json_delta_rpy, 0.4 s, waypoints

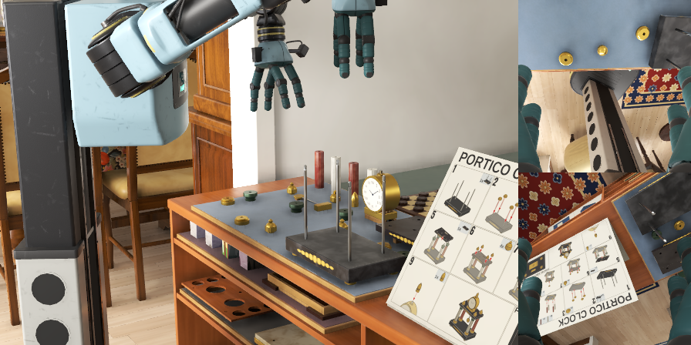R 405 -73 424, 0 0 -100, 0 100 0, 112, tips 19 -66 131, 19 66 131, -19 66 131, -19 -66 131. L 283 382 282, 6 -18 -98, 54 -82 18, 112, tips 19 66 131, 19 -66 131, -19 -66 131, -19 66 131. Base. Camera 276 -1463 603, -2 97 -25, 100 1 -2

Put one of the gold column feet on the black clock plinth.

{"right": {"position": {"x": 0.5, "y": -0.1, "z": -0.2}, "rotation": {"roll": 0.1, "pitch": -0.1, "yaw": 0.0}}, "left": {"position": {"x": -15.4, "y": 35.1, "z": 0.3}, "rotation": {"roll": 10.2, "pitch": 3.2, "yaw": -2.4}, "index": {"index_x": 0.0, "index_y": -0.1, "index_z": -0.1}, "middle": {"middle_x": 0.0, "middle_y": -0.1, "middle_z": -0.1}}, "base": {"forward": 0.4, "left": -0.2, "turn_left": 0.0}}
